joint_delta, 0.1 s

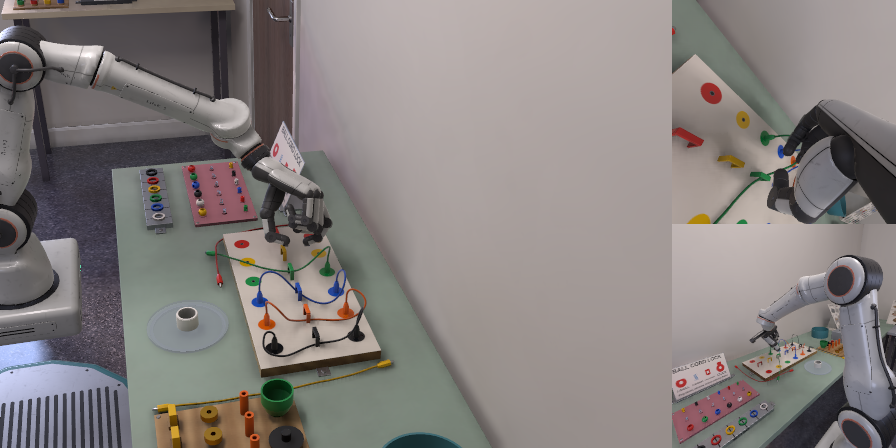R joints 7 8 108 -64 42 23, 641 -196 86, -10 -48 -87, 97 -25 3, 11, tips 24 43 155, 25 90 156, 9 62 105, -14 57 94, -31 55 85. Torso joints 333. Base. Camera 306 -1518 1002, 26 81 -53, 96 -28 4

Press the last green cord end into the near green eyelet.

R500496504499498502499t500500500i500499500m500500500r500500500l501500499 B468499500
